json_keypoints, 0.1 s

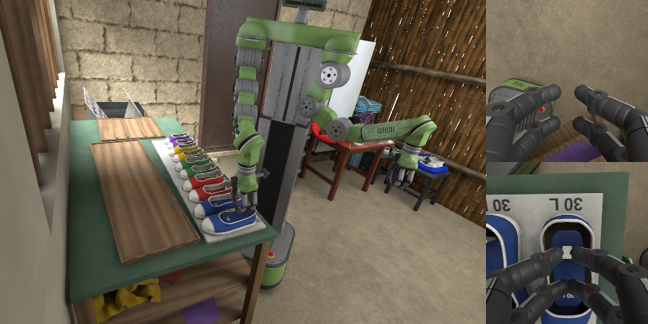R 603 36 860, -5 4 -100, 64 77 0, 5, tips 19 -10 146, 18 11 146, -18 6 145, -18 -5 145. L 201 564 930, 0 0 -100, 96 27 0, 12, tips 18 15 147, 18 -14 147, -18 -14 147, -18 14 147. Base. Camera 1347 241 1420, -86 -26 -44, -35 93 13
{"right": {"points": [608.5, 30.8, 979.6, 594.6, 26.3, 859.8, 610.5, 45.4, 859.8], "thumb": [18.5, -10.0, 145.7], "index": [18.4, 10.8, 145.7], "middle": [-18.4, 5.7, 145.1], "ring": [-18.4, -4.7, 145.1]}, "left": {"points": [200.8, 563.8, 1049.8, 216.1, 568.6, 929.8, 184.9, 560.0, 929.9], "thumb": [18.4, 14.6, 146.8], "index": [18.4, -13.8, 146.6], "middle": [-18.4, -14.2, 146.7], "ring": [-18.4, 14.3, 146.7]}, "base": [0.0, 0.0, 0.000]}

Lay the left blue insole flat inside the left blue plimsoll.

{"right": {"points": [599.7, 38.9, 970.9, 594.7, 30.0, 850.9, 607.5, 45.4, 850.9], "thumb": [18.5, -6.0, 144.7], "index": [18.4, 4.8, 143.7], "middle": [-18.4, 0.7, 143.1], "ring": [-18.4, 0.3, 143.1]}, "left": {"points": [200.5, 563.9, 1049.7, 216.2, 568.9, 929.7, 184.6, 560.2, 929.7], "index": [18.4, -14.1, 146.8], "middle": [-18.4, -14.5, 146.8], "ring": [-18.4, 14.6, 146.8]}, "base": [-0.1, -0.1, 0.000]}
